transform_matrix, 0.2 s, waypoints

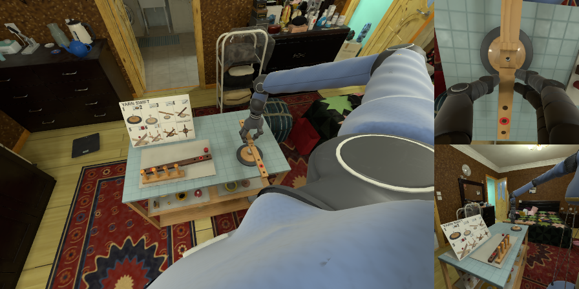R 555 -592 120, -3 4 -100, 38 93 2, 26, tips 0 -24 176, 15 24 178, -15 24 178. Base. Head -34 52. Camera 117 -53 940, 50 -34 -80, -56 -83 0
matrix: -0.925 0.378 -0.032 0.555 0.377 0.925 0.035 -0.592 0.043 0.020 -0.999 0.120; gripper: 0.026; thumb: 0.000 -0.024 0.176; index: 0.015 0.024 0.178; middle: -0.015 0.024 0.178
base: 0.000 0.000 0.000
head: -0.599 0.915

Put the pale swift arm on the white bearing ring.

matrix: -0.925 0.378 -0.034 0.555 0.377 0.925 0.036 -0.592 0.045 0.020 -0.999 0.115; gripper: 0.011; thumb: 0.000 -0.001 0.166; index: 0.015 0.004 0.171; middle: -0.015 0.007 0.172
